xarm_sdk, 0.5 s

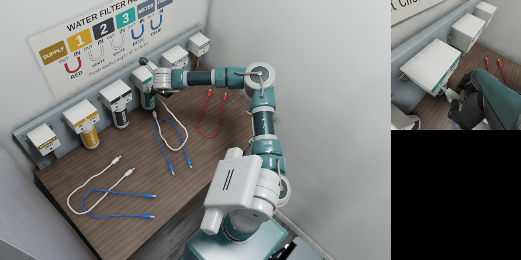R 653 -253 957, 33 32 -89, 20 -94 -26, 3, tips 18 34 106, 19 58 108, 6 45 62, -10 44 55, -22 42 50. Base. Camera 29 258 1916, 34 -45 -83, -71 -70 9
arm.set_servo_cartesian([652.8, -253.1, 957.3, -163.5, -21.7, 5.5])
arm.set_gripper_position(26)
arm.move_thumb(17.9, 33.8, 106.0)
arm.move_index(19.4, 58.1, 108.2)
arm.move_middle(6.1, 45.3, 61.9)
arm.move_ring(-10.1, 43.7, 55.2)
arm.move_little(-22.2, 41.9, 50.0)
base.move(0.0, 0.0, 0.0)

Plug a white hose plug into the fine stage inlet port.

arm.set_servo_cartesian([659.0, -252.8, 957.0, -163.5, -21.7, 5.5])
arm.set_gripper_position(0)
arm.move_thumb(20.1, 45.8, 100.0)
arm.move_index(21.4, 44.1, 99.2)
arm.move_middle(6.1, 45.3, 62.9)
arm.move_ring(-10.7, 43.5, 55.4)
arm.move_little(-21.2, 41.9, 51.0)
